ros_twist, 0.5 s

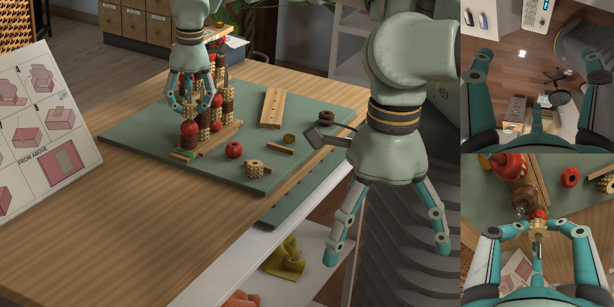R 510 -415 137, 0 0 -100, 10 99 0, 33, tips 0 -23 146, 22 13 146, -22 13 146. L 390 358 310, 0 0 -100, 0 -100 0, 142, tips 0 82 147, 71 -41 147, -71 -41 147. Base. Camera 731 1064 826, -19 -86 -48, -98 19 3

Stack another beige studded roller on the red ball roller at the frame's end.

right_twist: {linear: {x: -0.001, y: 0.002, z: -0.010}, angular: {x: 0.00, y: 0.00, z: 0.00}}
right_gripper: {position: 0.020}
right_thumb: {thumb_x: 0.000, thumb_y: -0.017, thumb_z: 0.007}
right_index: {index_x: 0.025, index_y: 0.015, index_z: 0.011}
right_middle: {middle_x: -0.024, middle_y: 0.014, middle_z: 0.012}
left_twist: {linear: {x: 0.000, y: 0.000, z: 0.000}, angular: {x: 0.00, y: 0.00, z: 0.00}}
left_gripper: {position: 0.142}
left_thumb: {thumb_x: 0.000, thumb_y: 0.000, thumb_z: 0.000}
left_index: {index_x: 0.000, index_y: 0.000, index_z: 0.000}
left_middle: {middle_x: 0.000, middle_y: 0.000, middle_z: 0.000}
cmd_vel: {linear: {x: 0.000, y: 0.000}, angular: {z: 0.000}}
